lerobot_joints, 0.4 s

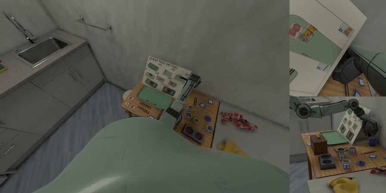R joints 47 36 64 -5 -63 8, 581 -540 96, 0 0 -100, 58 -81 0, 23, tips 20 35 148, 31 77 149, 8 77 149, -13 49 79. Torso joints 673. Base. Camera 97 -13 859, 51 -10 -85, -18 -98 0
{"j1.pos": 47.4, "j2.pos": 36.0, "j3.pos": 64.3, "j4.pos": -4.7, "j5.pos": -63.5, "j6.pos": 7.8, "grip.pos": 20, "thumb_x.pos": 19.9, "thumb_y.pos": 35.1, "thumb_z.pos": 147.8, "index_x.pos": 30.5, "index_y.pos": 77.3, "index_z.pos": 149.4, "middle_x.pos": 8.3, "middle_y.pos": 77.1, "middle_z.pos": 149.4, "ring_x.pos": -13.4, "ring_y.pos": 48.5, "ring_z.pos": 78.7, "t1.pos": 673.3, "forward.pos": 0.0, "left.pos": 0.0, "turn_left.pos": 0.0}

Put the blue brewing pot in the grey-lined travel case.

{"j1.pos": 47.9, "j2.pos": 36.1, "j3.pos": 63.8, "j4.pos": -3.1, "j5.pos": -62.8, "j6.pos": 5.0, "grip.pos": 23, "thumb_x.pos": 19.9, "thumb_y.pos": 33.4, "thumb_z.pos": 148.8, "index_x.pos": 30.5, "index_y.pos": 79.0, "index_z.pos": 150.5, "middle_x.pos": 8.3, "middle_y.pos": 78.8, "middle_z.pos": 150.4, "ring_x.pos": -13.4, "ring_y.pos": 48.3, "ring_z.pos": 79.7, "t1.pos": 673.3, "forward.pos": 0.1, "left.pos": 0.0, "turn_left.pos": 0.0}
